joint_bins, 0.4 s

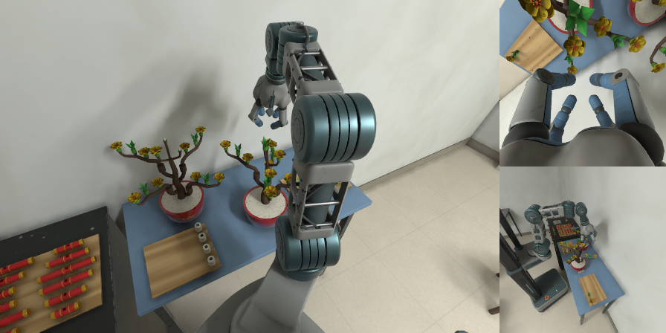R joints 76 -37 -2 92 -6 71 -23, 417 -396 372, 26 -17 -95, 95 -14 29, 41, tips 0 -30 158, 30 0 158, 0 30 158, -30 0 158. Torso joints 592. Base. Head -45 44. Camera -2 105 788, 51 -51 -69, -71 -71 0

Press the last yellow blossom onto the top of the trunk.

142 149 158 118 131 125 59 66 128 128 128 128 128 128 128 128 128 128 128 128 128 128 128 128 128 128
